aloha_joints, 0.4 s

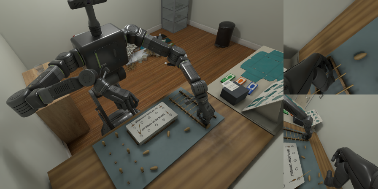R joints 99 53 -80 120 -115 59 -146, 490 -120 297, 33 5 -94, 74 61 29, 19, tips 16 23 106, 17 70 107, 6 44 74, -10 40 66, -21 39 59. L joints 67 31 -65 61 54 -65 27, 637 251 23, -18 0 -98, -98 1 18, 0, tips 18 -40 107, 19 -54 108, 6 -44 74, -10 -41 66, -21 -39 60. Torso joints 303. Base. Camera 929 -308 878, -59 35 -72, 60 80 -10
[1.162, 0.546, -1.131, 1.063, 0.939, -1.130, 0.477, 0.00, 0.018, -0.040, 0.107, 0.019, -0.054, 0.108, 0.006, -0.044, 0.074, -0.010, -0.041, 0.066, -0.021, -0.039, 0.060, 1.722, 0.930, -1.396, 2.102, -2.007, 1.031, -2.547, 0.20, 0.016, 0.023, 0.106, 0.017, 0.070, 0.107, 0.006, 0.044, 0.074, -0.010, 0.040, 0.066, -0.021, 0.039, 0.059, 0.303, 0.000, 0.000, 0.000]

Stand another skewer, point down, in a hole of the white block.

[1.172, 0.573, -1.100, 1.116, 0.978, -1.163, 0.484, 0.00, 0.018, -0.042, 0.104, 0.020, -0.048, 0.105, 0.006, -0.044, 0.070, -0.010, -0.041, 0.062, -0.020, -0.039, 0.056, 1.723, 0.930, -1.396, 2.102, -2.007, 1.031, -2.547, 0.20, 0.016, 0.023, 0.106, 0.016, 0.070, 0.107, 0.006, 0.044, 0.074, -0.010, 0.040, 0.065, -0.021, 0.039, 0.059, 0.303, 0.000, 0.000, 0.000]
